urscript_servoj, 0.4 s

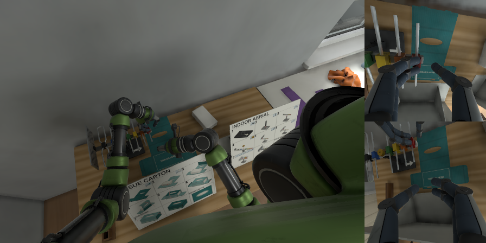R joints -11 -27 137 47 -73 98, 373 -66 1012, 42 22 -88, -3 -97 -25, 24, tips 0 -21 145, 12 20 146, -12 20 146. L joints -19 16 87 41 -86 114, 542 -21 940, 0 -7 -100, 3 -100 7, 22, tips 0 21 146, 12 -18 145, -12 -18 145. Torso joints 720. Base. Camera 93 -25 1709, 47 -18 -86, -36 -93 0
servoj([-0.1935, -0.4676, 2.3854, 0.8278, -1.2795, 1.7152]) # right
rq_move(207) # right
set_thumb([0.000, -0.021, 0.145]) # right
set_index([0.012, 0.020, 0.146]) # right
set_middle([-0.012, 0.020, 0.146]) # right
servoj([-0.3266, 0.2879, 1.5244, 0.7103, -1.5050, 1.9946]) # left
rq_move(211) # left
set_thumb([0.000, 0.021, 0.146]) # left
set_index([0.012, -0.018, 0.145]) # left
set_middle([-0.012, -0.018, 0.145]) # left
set_torso([0.720])
set_base([0.000, 0.000, 0.0000])

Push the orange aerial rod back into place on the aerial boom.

servoj([-0.1908, -0.4609, 2.3824, 0.8285, -1.2849, 1.7177]) # right
rq_move(206) # right
set_thumb([0.000, -0.020, 0.145]) # right
set_index([0.012, 0.021, 0.146]) # right
servoj([-0.3166, 0.2785, 1.4649, 0.7184, -1.4620, 1.9448]) # left
rq_move(204) # left
set_index([0.012, -0.021, 0.147]) # left
set_middle([-0.012, -0.022, 0.148]) # left
set_torso([0.719])
